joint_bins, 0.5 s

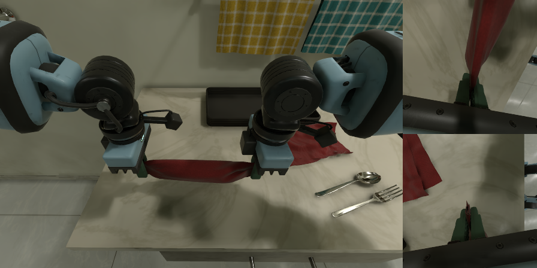R joints 142 34 -103 117 102 -82 -9, 443 -121 871, 0 -1 -100, -100 1 0, 6. L joints 150 34 -113 117 -74 74 -14, 446 133 869, 0 1 -100, -100 0 0, 5. Torso joints 301. Base. Head 0 45. Camera 228 0 1204, 71 0 -71, 0 -100 0

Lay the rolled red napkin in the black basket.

128 128 128 128 128 128 128 14 128 128 128 128 128 128 128 0 128 129 123 128 128 128
